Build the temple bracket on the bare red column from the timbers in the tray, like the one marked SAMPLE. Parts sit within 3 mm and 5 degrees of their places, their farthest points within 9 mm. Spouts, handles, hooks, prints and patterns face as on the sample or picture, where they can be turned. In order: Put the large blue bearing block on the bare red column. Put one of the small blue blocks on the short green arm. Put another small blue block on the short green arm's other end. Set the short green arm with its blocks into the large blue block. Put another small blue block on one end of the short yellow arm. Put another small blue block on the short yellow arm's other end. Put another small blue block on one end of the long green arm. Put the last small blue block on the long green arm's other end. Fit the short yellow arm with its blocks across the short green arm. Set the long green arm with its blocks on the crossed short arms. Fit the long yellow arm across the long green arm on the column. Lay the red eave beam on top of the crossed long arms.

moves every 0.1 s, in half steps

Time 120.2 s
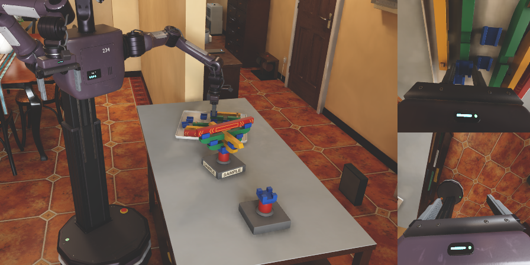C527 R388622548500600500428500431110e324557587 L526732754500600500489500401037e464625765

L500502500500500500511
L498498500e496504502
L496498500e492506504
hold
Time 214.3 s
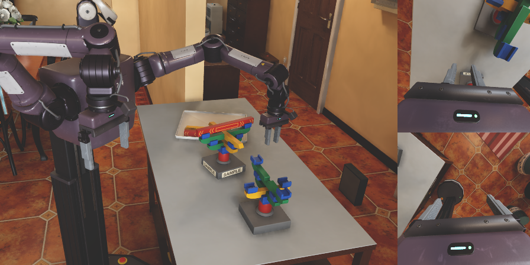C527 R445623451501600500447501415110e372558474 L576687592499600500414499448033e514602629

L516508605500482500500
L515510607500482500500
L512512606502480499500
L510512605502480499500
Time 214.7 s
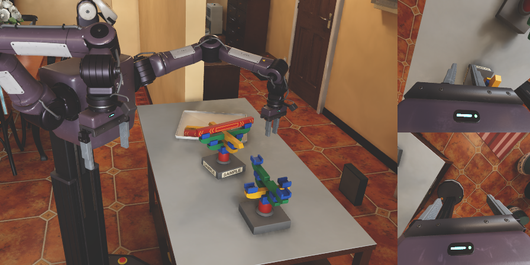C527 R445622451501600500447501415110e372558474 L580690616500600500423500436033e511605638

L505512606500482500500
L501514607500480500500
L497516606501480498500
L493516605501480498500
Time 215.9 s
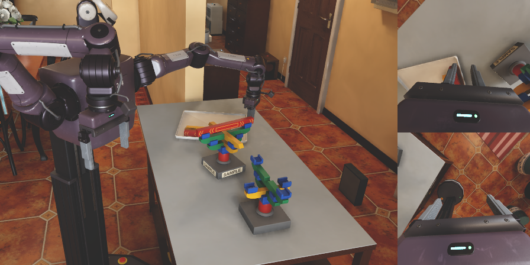C527 R445623451501600500447501415110e372558474 L566707683500600500459499409033e498618660

L432536578501480498500
L428536570500482500500
L423534567500482500500e451514537
L418534563500482500500e444508539
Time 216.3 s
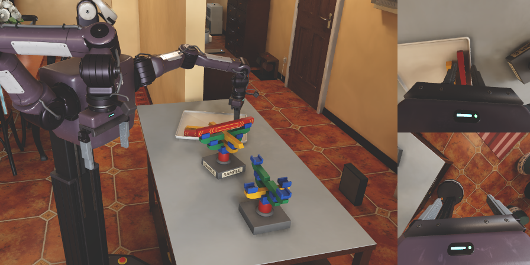C527 R445622451501600500447501415110e372558474 L550716699500600499473499404033e487623670

L414534557500482500500e443504537
L412530557502484501500e442506533
L418530550501484498500
L425534542501486498500
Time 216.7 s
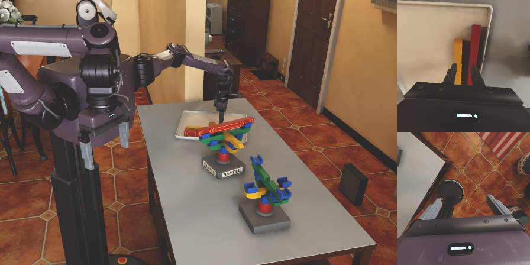C527 R445622451501600500447501415110e372558473 L532724711501600500485500401033e473625678

L438532531500490500500
L461526519500494500500
L479520508
L489514503500498500500
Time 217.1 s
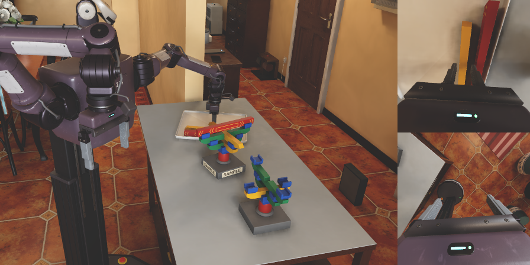C527 R445623451501600500447501415110e372558473 L524730715500600500489500401033e468625680

L496508501
L498502501
hold
L496498499
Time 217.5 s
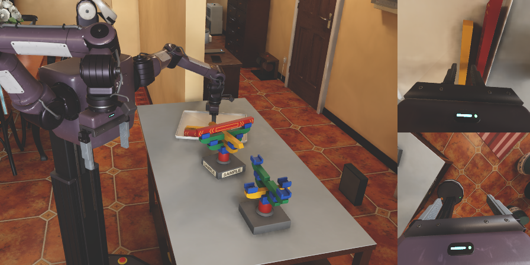C527 R445623451501600500447501415110e372558473 L524731715500600500490500401033e468626679

hold
hold
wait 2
L497498497
L497496495
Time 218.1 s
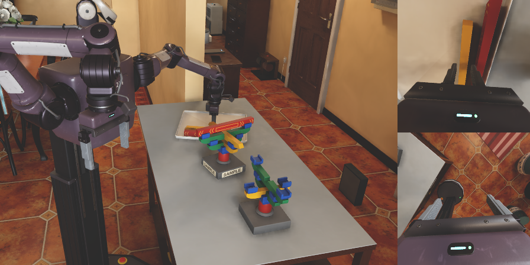C527 R445623451501600500447501415110e372558473 L524731715500600500490500401033e468626680

hold
hold
hold
L498512501
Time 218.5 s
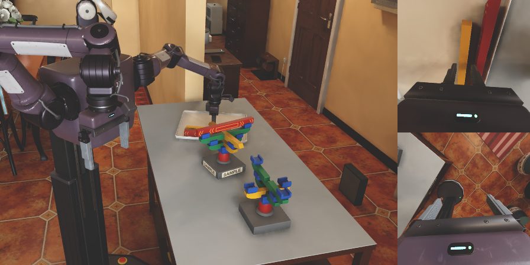C527 R445623451501600500447501415110e372558473 L524731715500600500490500401033e468626680

L498526501
L498528499
L498524499
L496518499
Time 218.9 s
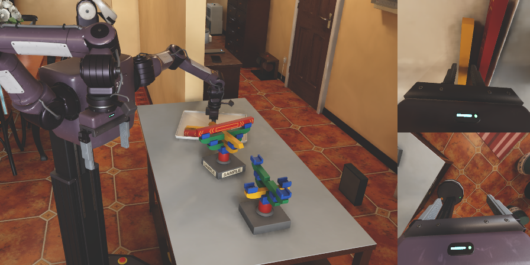C527 R445623451500600500447501415110e372558473 L524737715500600500490500401033e471627678

L496510499500500500467
L496504499
L498502499
Le509492497
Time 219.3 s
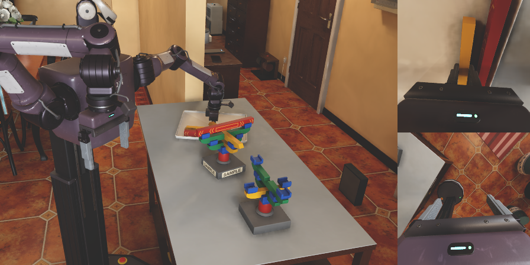C527 R445623451501600500447501415110e372558473 L524739715500600500490500401022e473627678

hold
hold
hold
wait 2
L496480499
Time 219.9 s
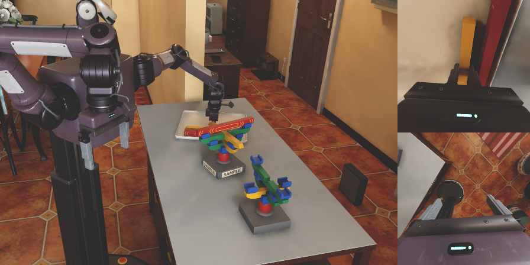C527 R445623451500600500447501415110e372558473 L524739715500600500490500401021e473626677

L499460498500502500500
L507438496500506500500
L522424490500510500500
L548428479500520500500
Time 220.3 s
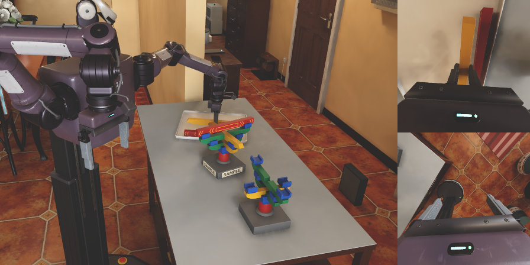C527 R445622451501600500447501415110e372558473 L528725714500600500484500401021e469623679

L573442468499530502500
L586454457499534502500
L588462451500536500500
L583464448501538498500
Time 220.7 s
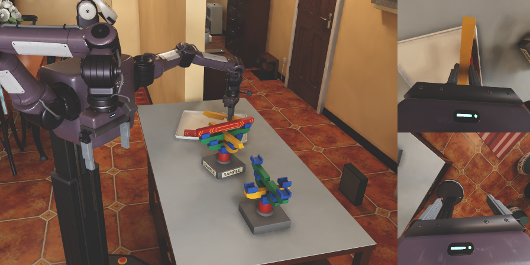C527 R446623451500600500447500415110e372558473 L548715704500600500458499409021e483622673

L576466442500536500500
L571464432500536500500
L569466425502536501500
L566466422501534498500
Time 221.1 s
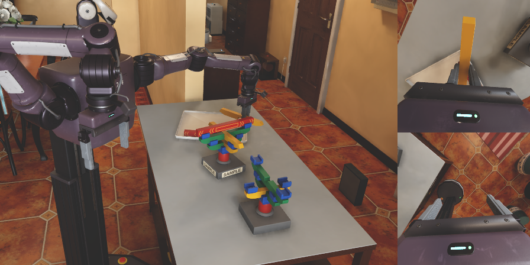C527 R445622451501600500447500415110e372558473 L564708689499600500434500425021e497623662

L559470416500532500500e550484444
L551472413500530500500
L551468409501528498500
L542472404500526500500
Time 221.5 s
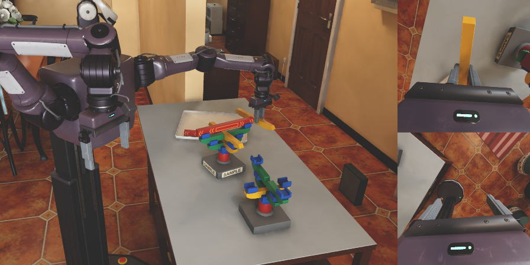C527 R445623451500600500447500415110e372558474 L577702669500600500419500442021e506620651

L538474403500524500500e534484443
L534478402500520500500e531482445
L529478398500518500500e528486444
L525478397500516500500e528492444
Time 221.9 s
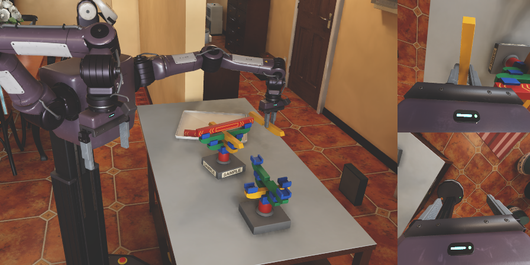C527 R445623451500600500447501415110e372558474 L585698647500600500411500455021e512616640

L521478396500512500500e526494441
L517480396500508500500e522490440
L515480396500506500500
L509478394500500500500
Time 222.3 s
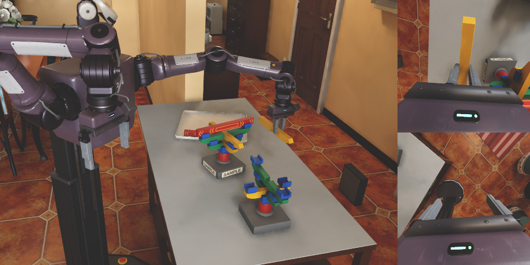C527 R445622451500600500447500415110e372558474 L590694624499600500408500460021e516614628

L504480392500494500500
L499478393500488500500e510490438
L493478393498482499500e505486443
L488478396501474498500e503490442
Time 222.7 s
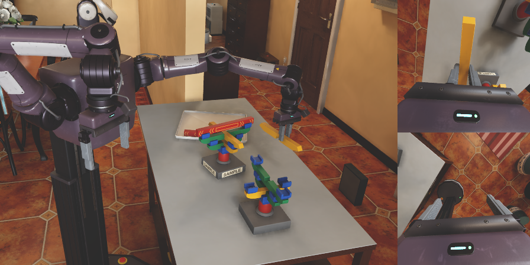C527 R445623451500600500447501415110e372558474 L591690600500600500413500450021e518611615

L485478399501468498500e501488442
L479480410500466500500e499490448
L476484420500464500500e498490460
L477488430498464499500e498492460
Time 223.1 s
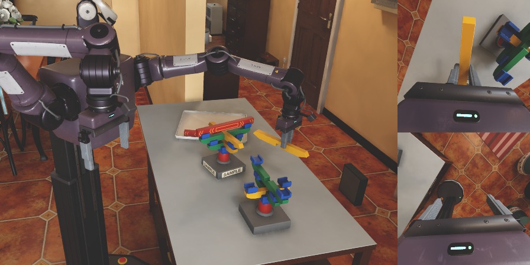C527 R445623451501600500447501415110e372558474 L588686580500600500430500429021e518608607

L477488437498464499500e497492461
L476490442500462500500e496494465
L476492447500462500500e496498465
L476494449500464500500e495498467
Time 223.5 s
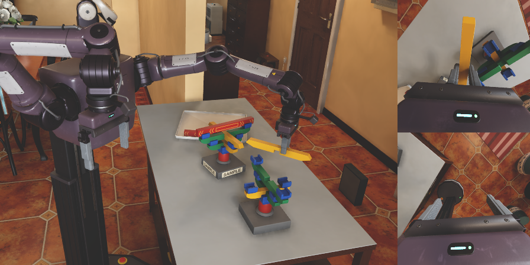C527 R445623451501600500447501415110e372558474 L584684567500600500453500412021e517605601

L477494453500464500500e496502472
L475496457500462500500e497502470
L475500459500462500500e496500472
L477500459500464500500e495500469
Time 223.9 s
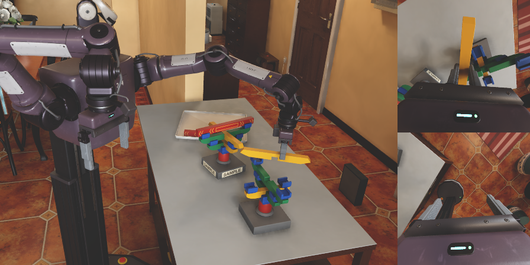C527 R445623451501600500447501415110e372558474 L579684557500600500480500402021e517604597

L478500462500464500500e495504469
L476504461500464500500e495504469
L476508463500464500500
L477510466500464500500
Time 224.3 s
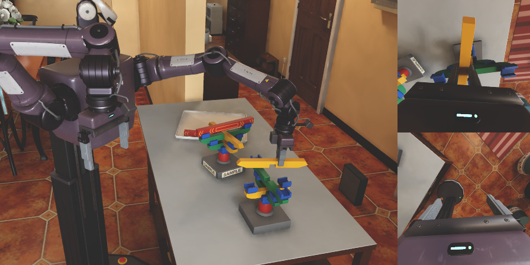C527 R445623451501600500447501415110e372558474 L575686548500600500508500400021e516604593

L480516471500466500500
L482520476498474499500e497508476
L486522483498480499500
L490516493500488500500
